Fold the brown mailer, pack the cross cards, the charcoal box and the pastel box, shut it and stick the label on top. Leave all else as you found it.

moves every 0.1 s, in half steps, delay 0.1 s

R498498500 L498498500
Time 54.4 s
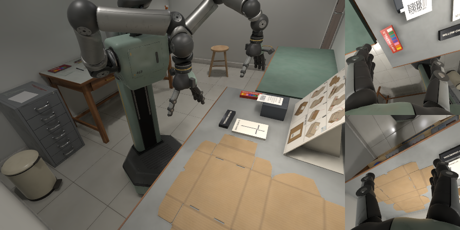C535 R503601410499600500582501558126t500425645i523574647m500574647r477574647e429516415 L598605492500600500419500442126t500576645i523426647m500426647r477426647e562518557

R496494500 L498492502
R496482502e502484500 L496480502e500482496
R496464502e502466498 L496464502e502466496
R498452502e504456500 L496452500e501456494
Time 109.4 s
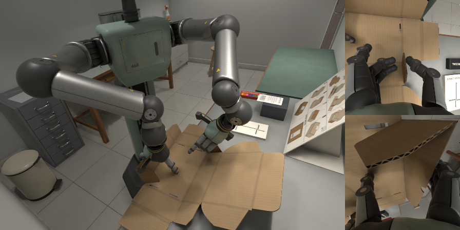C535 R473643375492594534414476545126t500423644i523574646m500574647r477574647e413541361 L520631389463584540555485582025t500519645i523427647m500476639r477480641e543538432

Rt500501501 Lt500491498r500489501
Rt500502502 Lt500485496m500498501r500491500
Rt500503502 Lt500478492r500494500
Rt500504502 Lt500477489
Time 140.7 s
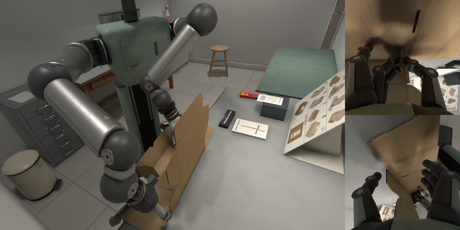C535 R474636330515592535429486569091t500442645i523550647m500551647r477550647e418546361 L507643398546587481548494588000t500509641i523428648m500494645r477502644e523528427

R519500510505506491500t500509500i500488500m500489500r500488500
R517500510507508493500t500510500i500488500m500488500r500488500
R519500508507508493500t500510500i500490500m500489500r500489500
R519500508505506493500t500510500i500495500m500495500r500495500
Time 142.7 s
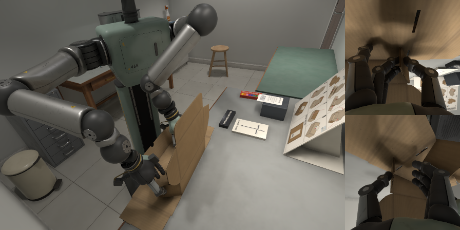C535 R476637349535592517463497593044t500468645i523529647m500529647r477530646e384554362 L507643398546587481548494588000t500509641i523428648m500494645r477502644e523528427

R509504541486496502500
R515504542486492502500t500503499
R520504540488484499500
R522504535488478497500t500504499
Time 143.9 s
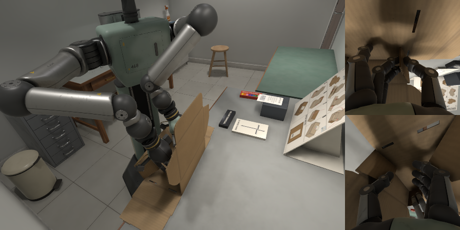C535 R489639364536593505434522572040t500471645i523530647m500529647r477530646e391554361 L507643398546587481548494588000t500509641i523429648m500494645r477502644e523528427

R508500499t500498500
R504494500
R496458502502506500500t500497500
R484420502504512502500e479456504
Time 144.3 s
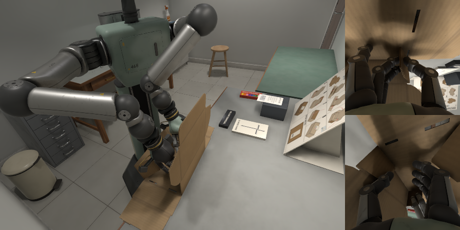C535 R490639363536593505431523569041t500471645i523530647m500529647r477530646e393554360 L507643398546587481548494588000t500509641i523428648m500494645r477502644e523528427

R474404499506512503500
R464418494506508503500
R448450480498492504500
R435484470489474507500
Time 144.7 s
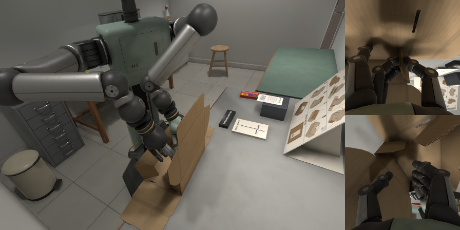C535 R483620362536593505436520574043t500468645i523530647m500529647r477530646e384544363 L507643398546587481547494588000t500509641i523428648m500494645r477502644e523528427

R426500461485466506500
R422506459485464506500
R422508459485464504500e445496520
R422512461485466504500e449498520
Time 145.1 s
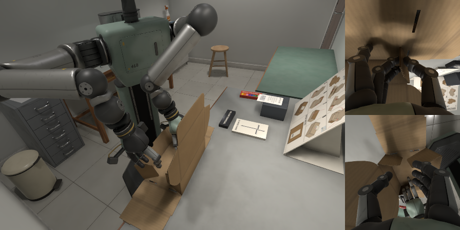C535 R469620355531595504421524557043t500468645i523530647m500529647r477530646e375544365 L507643398546587481548494588000t500509641i523428648m500494645r477502644e523528427

R425522465484470498500
R427538472485476490500
R430556478486484480500
R436568483487490470500
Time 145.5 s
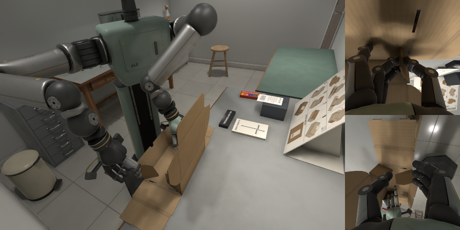C535 R452625347533594501411531535043t500468645i523530647m500529647r477530646e361547371 L507643398546587481548494588000t500509641i523428648m500494645r477502644e523528427

R437576487486494464500
R437580489486496462500
R439580489488496462500
R441576487488496464500
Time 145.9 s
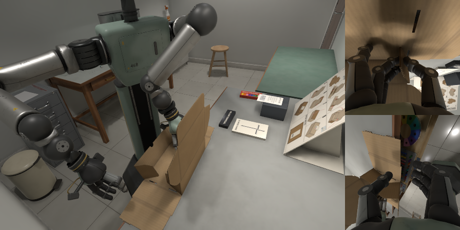C535 R439641344555584495420554525043t500468645i523530647m500529647r477530646e341555386 L507643398546587481548494588000t500509641i523428648m500494645r477502644e523528427

R463546492491498477500
R488514499
R502502500500500498500
hold
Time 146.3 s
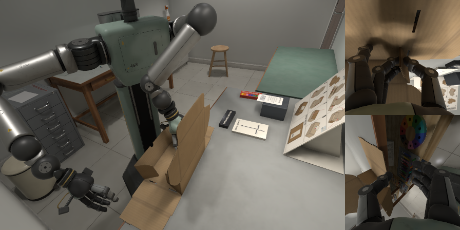C535 R431651342568573492430568520043t500468645i523530647m500529647r477530646e335557393 L507643398546587481548494588000t500509641i523429648m500494645r477502644e523528427

hold
Rt500489500i500491500m500512500r500511500
Rt500483500m500515501r500515501
Ri500491500m500515501r500514500
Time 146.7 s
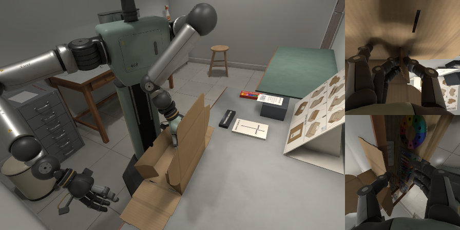C535 R431651342568572492430568521053t500464645i523526647m500535647r477535647e336558393 L507643398546587481548494588000t500509641i523429648m500494645r477502644e523528427

Rt500490500m500516500r500510500
Rm500515499
Rm500513499
Rm500509499
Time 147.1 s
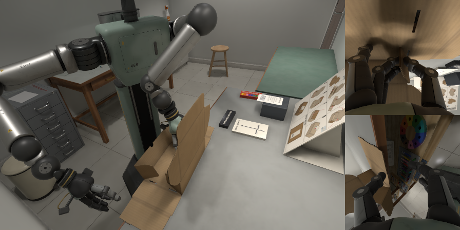C535 R431651342568572492430568521084t500452645i523520647m500554647r477547647e336558393 L507643398546587481548494588000t500509641i523428648m500494645r477502644e523528427

Rm500507500
Rm500506500
Rm500505500
Rm500505500
Rm500505500
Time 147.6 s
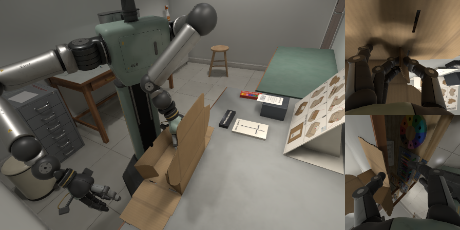C535 R431651342568572492430568521097t500451645i523520647m500566647r477547647e336558393 L507643398546587481548494588000t500509641i523428648m500494645r477502644e523528427

R500502502498500498500
R498526502491502487500
R494550501485502476500 L506516503508498499500
R494560501481504470500 L506516503508498501500
R502560498482504468500 L506518503508500501500
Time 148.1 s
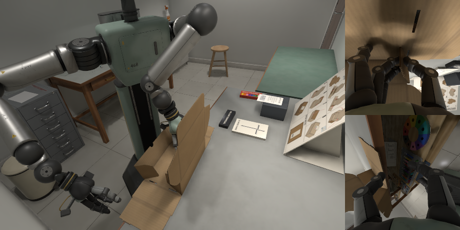C535 R431656342575565488437576517100t500451645i523520647m500569647r477548647e336559393 L507643398545587482547494588000t500509641i523428648m500494645r477502644e523528427

R519558492486502466500
R538548486490502467500e564568449 L506518503508500501500
R553526480494502479500
R557502474497500492500 L506518503
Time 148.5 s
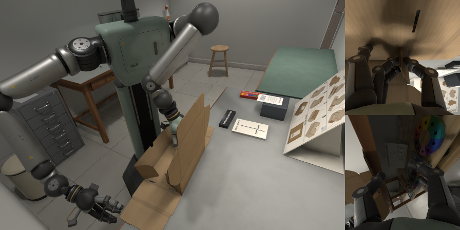C535 R435668340588544481457590510100t500451645i523520647m500569647r477548647e345570385 L508643398543588483547494588000t500509641i523429648m500494645r477502644e525528427

R538484482500500500500 L506518503506500499500
R514474498504500502500
R502464504504502504500
R500454504504500504500
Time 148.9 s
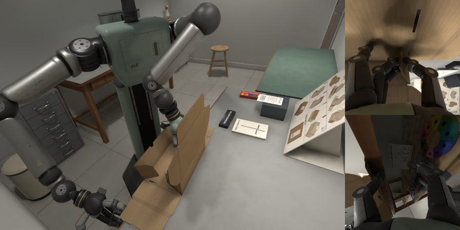C535 R442666336589542481460591510100t500451645i523520647m500569647r477548647e349572382 L508643398543589483547494588000t500509641i523429648m500494645r477502644e526528428

R501442506507500507500t500499500
R505430511511500509500
R510426519513500512500t500498500
R515428528517502514500t500496500
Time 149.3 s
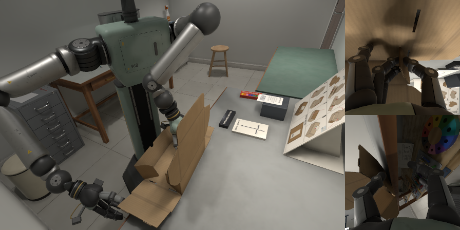C535 R442654338587547482455588515099t500452645i523520647m500569647r477548647e341564387 L508643398543589483547494588000t500509641i523429648m500494645r477502644e526528428

R518432534518504516500
R522436541520504518500t500495500
R523444545524504521500t500495500
R525452549526506523500
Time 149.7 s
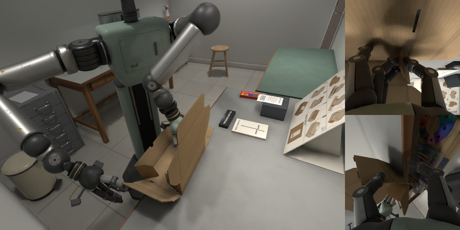C535 R445640345580558487446580527101t500450645i523520647m500569647r477548647e335558394 L508643398543589483547494588000t500509641i523429648m500494645r477502644e526528428

R527460547526506523500
R529470542524506523500t500500499
R536478534518506520500t500503500
R545482527514506518500t500506499
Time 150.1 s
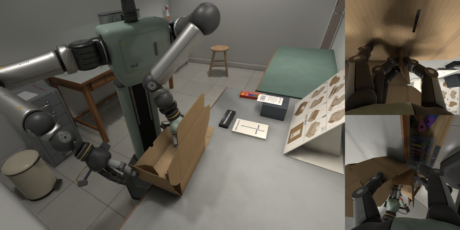C535 R450632355569572495436564543104t500447645i523520647m500569647r477548647e337556391 L508643398543589483547494588000t500509641i523429648m500494645r477502644e526528428

R553486512506506515500t500508500e550486447
R554492500497504512500t500508500e554482448 Le489514493
R550494500490498515500t500505500e556480450
R545496507488492519500t500500501r500498500e564484451
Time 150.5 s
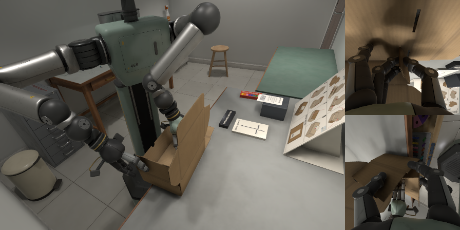C535 R459629358561579495432555548096t500455645i523520647m500569647r477549647e346553381 L508643398543589483547494588000t500509641i523429648m500494645r477502644e526527428

R537498510490484521500t500494501r500497500
R527500511489476523500t500488500r500495499
R521504510489472525500t500486499r500494499
R519508510491474527500t500484498r500493499
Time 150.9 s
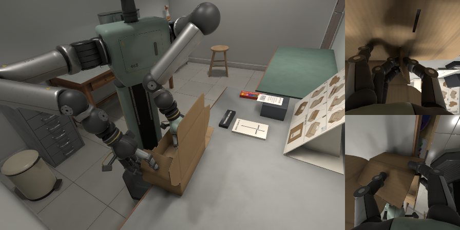C535 R465629358549587494420548537098t500453645i523520647m500569647r477548646e359549372 L508643398543589483547494588000t500509641i523429648m500494645r477502644e526528428

R517516510492480531500
R517518508494484532500
R513514506498492522500 L506518505506500499500
hold
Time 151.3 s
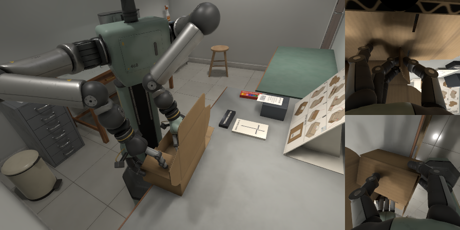C535 R468631360529595495407530520113t500438643i523520647m500569647r477544645e377544364 L508643398543589483547494588000t500509641i523429648m500494645r477502644e526528428

hold
R502504500500498502500
hold
hold
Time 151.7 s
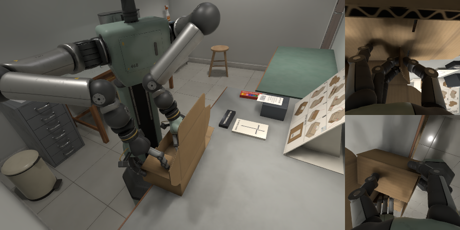C535 R468632360528596494406528520114t500437643i523520647m500569647r477544645e378544364 L508643398543589484547493588000t500509641i523429648m500493645r477502644e526528428

hold
R500504500500510500500
R498506500498520498500
R496508500498524496500
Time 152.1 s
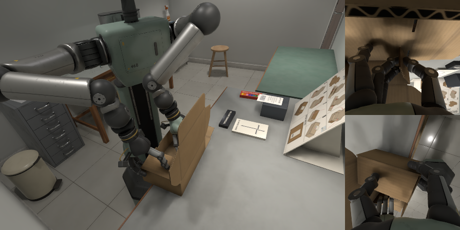C535 R468632360528596493407529522114t500437643i523520647m500569647r477544645e378544364 L508643398543589484547493588000t500509641i523428648m500493645r477502644e526528428

R496508500500526496500
R498508500500524498500t500527502r500505502
R498508502500522500500t500529502
R498508504502522502500t500529500r500505501
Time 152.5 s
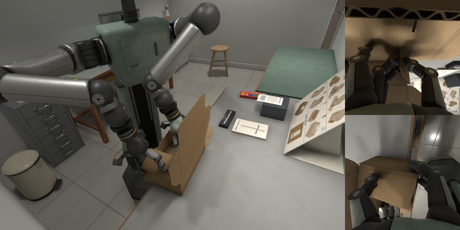C535 R467632359529595487413532538113t500438643i523520647m500569647r477545646e376545365 L508643398543589484547493588000t500509641i523428648m500493645r477502644e526528428

R493512505502522504500t500529498r500503501
R493518505502520504500t500527497r500501500
R495524506504516502500t500521498r500496500
R495530507504508504500
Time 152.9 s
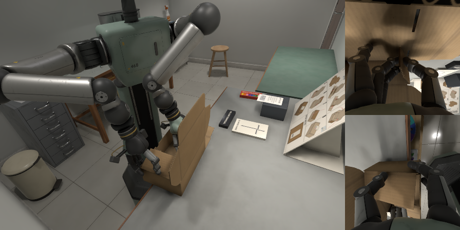C535 R467632359528594481421533551092t500459645i523520647m500569647r477552647e377545364 L508643398543589484547493588000t500509641i523428648m500493645r477502644e526528428

R495536506t500483500r500492499
R495538506505496509500t500478499r500491500e517506494
R500536502507492509500t500477498r500490499
R508528497507486509500t500482498r500492500
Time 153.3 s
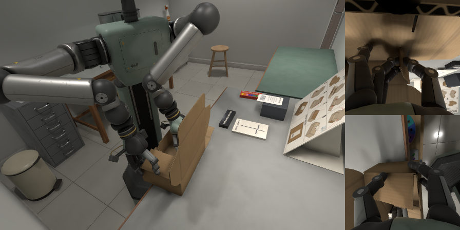C535 R465634360529594480422535552105t500446644i523520647m500569647r477546646e376546364 L508643398543589484547493588000t500509641i523428647m500493645r477502644e525528427

R512516501505484507500t500494500r500495500
R511506505503484506500t500510504r500498501
R511498507503480506500
R513490508505472511500
